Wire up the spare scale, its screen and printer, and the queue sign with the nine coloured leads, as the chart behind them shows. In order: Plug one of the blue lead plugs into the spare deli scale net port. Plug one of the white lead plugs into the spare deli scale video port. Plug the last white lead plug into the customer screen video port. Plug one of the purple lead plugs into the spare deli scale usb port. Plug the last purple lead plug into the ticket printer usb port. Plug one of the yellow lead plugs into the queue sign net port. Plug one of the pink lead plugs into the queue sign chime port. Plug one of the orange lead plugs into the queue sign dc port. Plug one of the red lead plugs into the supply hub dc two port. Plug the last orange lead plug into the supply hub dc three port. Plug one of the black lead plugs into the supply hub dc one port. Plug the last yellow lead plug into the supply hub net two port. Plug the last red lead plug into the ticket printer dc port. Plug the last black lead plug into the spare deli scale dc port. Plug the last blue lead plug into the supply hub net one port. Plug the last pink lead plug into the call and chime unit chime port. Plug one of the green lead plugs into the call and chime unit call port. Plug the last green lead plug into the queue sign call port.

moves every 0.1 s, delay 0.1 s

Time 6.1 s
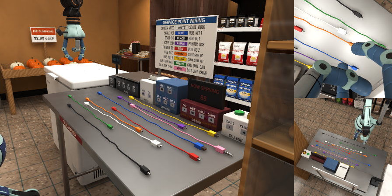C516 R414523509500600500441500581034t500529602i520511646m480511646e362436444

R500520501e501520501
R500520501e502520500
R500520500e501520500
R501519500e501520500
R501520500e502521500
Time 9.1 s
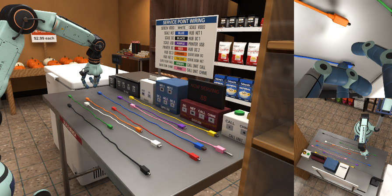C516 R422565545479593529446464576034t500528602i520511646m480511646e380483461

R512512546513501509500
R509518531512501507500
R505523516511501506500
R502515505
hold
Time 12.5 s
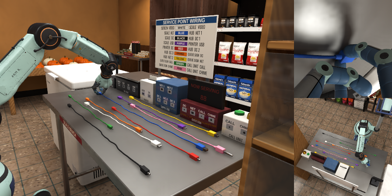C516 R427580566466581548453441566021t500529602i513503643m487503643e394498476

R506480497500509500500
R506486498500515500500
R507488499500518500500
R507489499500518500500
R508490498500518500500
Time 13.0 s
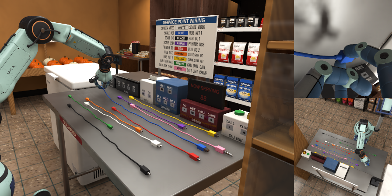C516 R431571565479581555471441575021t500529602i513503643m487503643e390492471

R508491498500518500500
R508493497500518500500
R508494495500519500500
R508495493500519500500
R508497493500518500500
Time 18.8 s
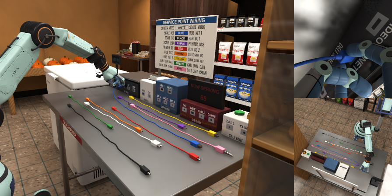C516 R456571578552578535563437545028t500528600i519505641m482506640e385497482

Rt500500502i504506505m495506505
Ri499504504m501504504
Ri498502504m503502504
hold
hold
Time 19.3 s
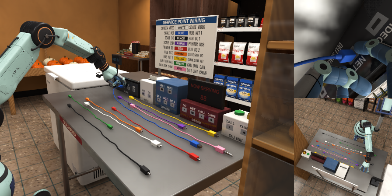C516 R456571578552578535563437545039t500528603i524513645m476513645e385497482

hold
R491494492500498500500i499500500
R482488484500496500500
R481488479500490501500
R484493478499485501500
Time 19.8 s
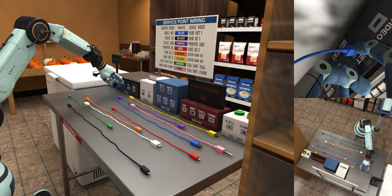C516 R450568572549578539560437550038t500528603i523513646m477513646e382490475

R487494475499483501500
R488494475499483501500
R488494475500482501500
R490495475500482500500
R491495474499482500500
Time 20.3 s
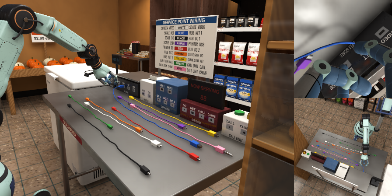C516 R443565560534579552543438566038t500528603i523513646m477513646e378483463

R491494475498483501500
R490494474499482501500
R490495475499482500500
R490496475499482500500
R490497476499482501500
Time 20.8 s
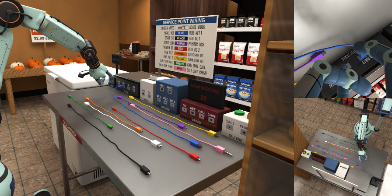C516 R436562545513579559516439578038t500528603i523513646m477513646e372478451

R490499476499482501500
R490501476499482500500
R490502476499482500500
R490503475499482501500
R490504476499482501500
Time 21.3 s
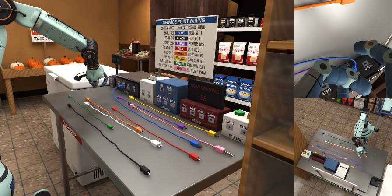C516 R430562533495580560492440579038t500528603i523513646m477513646e370477448

R490505475499482500500
R490506476499482500500
R490507476499482500500
R491508478499482500500
R492510481499482500500
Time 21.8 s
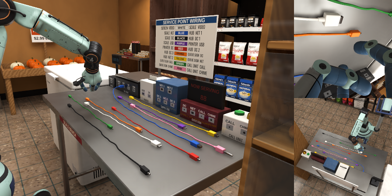C516 R424565519475580554465440572038t500528603i523513646m477513646e371477447

R495516487499483501500
R498520494499485501500
R499513499499491500500
R499504500
hold
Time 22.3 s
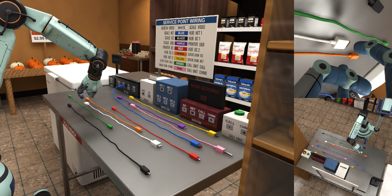C516 R422572514463581546449441562038t500528603i523513646m477513646e378480451

hold
R500510502
R499519503
R499521502
R499517501
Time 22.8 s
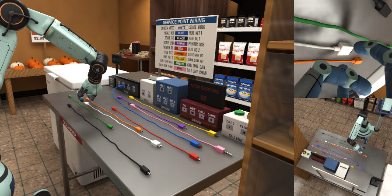C516 R422577515463581546449441562038t500528603i523513646m477513646e380481452

R500510500
R500503500
hold
hold
Ri491495500m509495500
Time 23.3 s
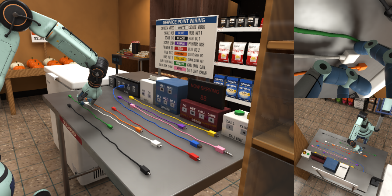C516 R422581515463581546449441562038t500528603i523513646m477513646e382482453

Ri485492495m514492495
Ri483490491m517490491
Ri483490490m517491490
Ri482492490m518493490
Ri481496490m520497490
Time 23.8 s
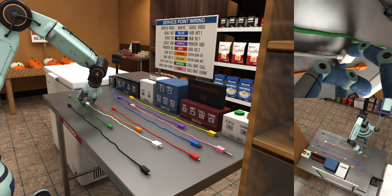C516 R422581515463581546449441562025t500528603i516505644m484505643e382482453

Ri480497490m520498490
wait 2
R502489501500502500500
R505477502500504500500
R505475507500509500500
R505480514500515500500
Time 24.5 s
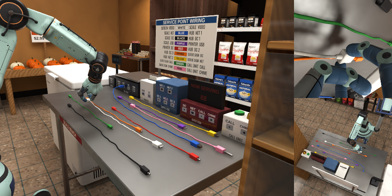C516 R423573516466581548454441566024t500528603i516505644m484504643e378480451

R506482519500517500500
R506483520500517500500
R505486521500518500500
R505489523501518500500
R504492525500517500500
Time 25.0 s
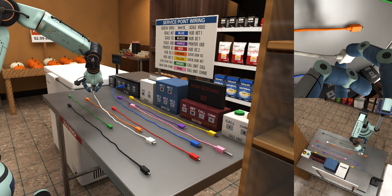C516 R426565527482581556476442577025t500528603i516505644m484504643e373478449

R504494526500517499500
R504494526501517499500
R504495526501518500500
R503496527500518500500
R503498527500518500500
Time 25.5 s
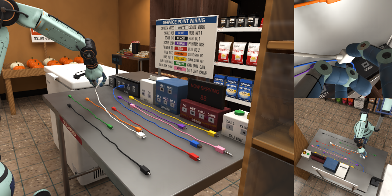C516 R429562541501581558502442581025t500528603i516505644m484504643e371477449

R504500527501518500500
R504502527501517500500
R503503527500517500500
R502504527500517500500
R504505526501517500500
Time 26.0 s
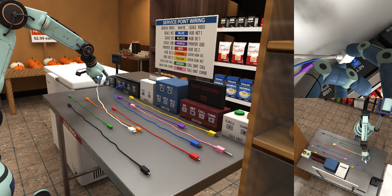C516 R432563556521582554529442576025t500528603i516505644m484504643e374479455

R506506525501518500500
R508507525500518500500
R511506523500517500500
R514507521501518500500
R516507518501518500500
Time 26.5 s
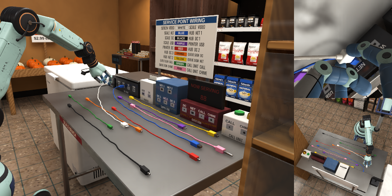C516 R438566571539581544554442561025t500528603i516505644m484504643e378486470

R518507517500518499500
R518506515500516499500
R511504508500509499500
R504501502
hold
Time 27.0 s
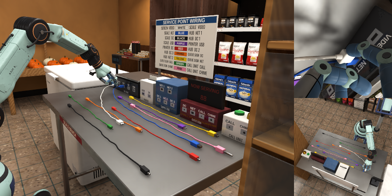C516 R445569576548581534566441548024t500528603i516505644m484504643e381493479

hold
R497503510501499499500
R494505519
R493506522501498498500
R495505520502498498500
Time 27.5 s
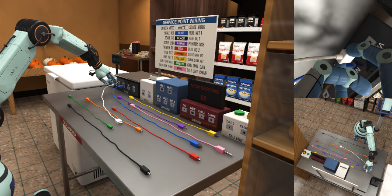C516 R443570583549580536563439548025t500528603i516505644m484504643e381496483

R498503514
R502501508
R504500505
R505500504
R505500504
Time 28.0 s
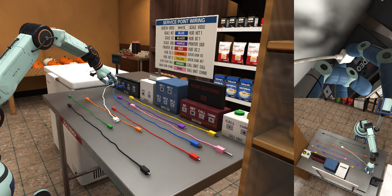C516 R444571588549579537563438548024t500528603i516505644m484504643e382499487

R506500504
R506500504
R506500504
R505501503
hold
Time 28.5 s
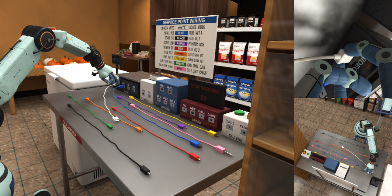C516 R446571589549579537563438548024t500528603i515502642m484502642e383501489

hold
hold
R505501503
R507501505500501500500
R508502506500502500500
R509502506500502500500
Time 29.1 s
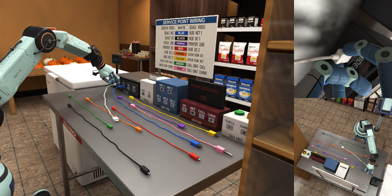C516 R447571590549579537563438547024t500528603i515499641m484499641e383502489

R508502505
hold
hold
hold
R502502501
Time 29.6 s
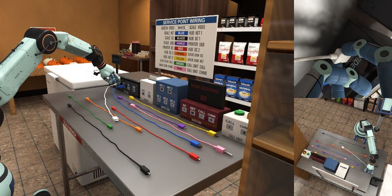C516 R448571591550579536564438546024t500528603i515498641m484498641e384503491

R500502499
R499502498
R498501498
R498501499
hold
